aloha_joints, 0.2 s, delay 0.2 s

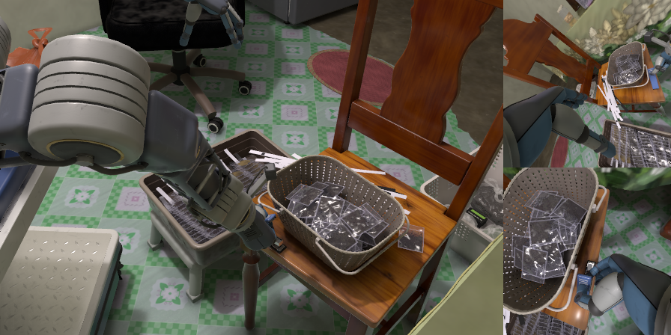R joints 16 63 35 112 31 -16 40, 702 54 504, 14 84 -53, 45 -53 -72, 0, tips 15 28 90, 16 42 92, 5 37 53, -8 36 47. L joints 16 4 -9 132 58 18 -77, 586 252 771, 0 0 -100, -100 0 0, 81, tips 13 10 103, 18 -89 104, 3 -89 105, -11 -90 102. Torso joints 266. Camera 687 -576 1195, -2 75 -66, 100 4 1
[0.281, 0.061, -0.159, 2.312, 1.018, 0.314, -1.349, 1.00, 0.013, 0.010, 0.103, 0.018, -0.089, 0.104, 0.003, -0.089, 0.105, -0.011, -0.090, 0.102, 0.283, 1.107, 0.607, 1.952, 0.535, -0.281, 0.706, 0.00, 0.015, 0.028, 0.090, 0.016, 0.042, 0.092, 0.005, 0.037, 0.053, -0.008, 0.036, 0.047, 0.266]

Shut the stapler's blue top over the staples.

[0.281, 0.061, -0.159, 2.312, 1.018, 0.314, -1.349, 1.00, 0.013, 0.010, 0.103, 0.018, -0.089, 0.104, 0.003, -0.089, 0.105, -0.011, -0.090, 0.102, 0.283, 1.107, 0.607, 1.952, 0.535, -0.281, 0.706, 0.16, 0.014, 0.017, 0.090, 0.014, 0.058, 0.091, 0.005, 0.036, 0.055, -0.008, 0.035, 0.049, 0.266]
